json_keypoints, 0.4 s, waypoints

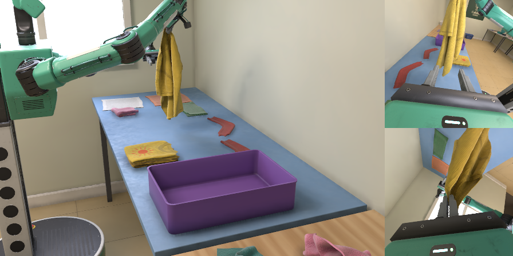R 684 -25 526, 4 76 -65, -76 -40 -51, 3. L 679 244 326, 0 -96 -27, -100 0 0, 50. Base. Camera 166 -1900 740, 30 89 -34, 95 -32 -2
{"right": {"points": [679.4, -116.1, 604.6, 692.6, -20.6, 532.1, 674.9, -30.0, 520.2]}, "left": {"points": [678.7, 359.2, 357.8, 643.8, 243.6, 325.6, 713.5, 243.6, 325.4]}, "base": [0.0, 0.0, 0.000]}

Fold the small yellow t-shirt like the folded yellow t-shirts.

{"right": {"points": [671.4, -108.2, 609.2, 688.3, -16.8, 532.5, 676.5, -28.9, 518.6]}, "left": {"points": [676.6, 355.3, 354.7, 642.1, 239.0, 324.8, 711.8, 239.1, 325.0]}, "base": [0.1, 0.0, 0.000]}
